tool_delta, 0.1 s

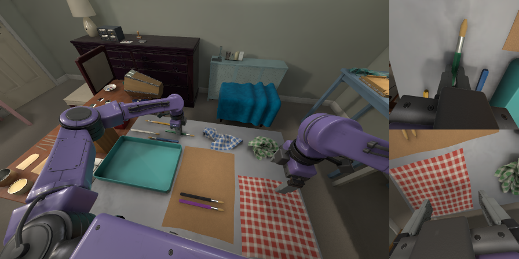R 277 418 174, 0 100 0, 23 0 97, 94. L -90 573 488, 0 100 0, -23 0 -97, 12. Base. Camera 590, 0 75 66, 100 0 0

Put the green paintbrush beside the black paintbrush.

L500501495500500500497 B500500500
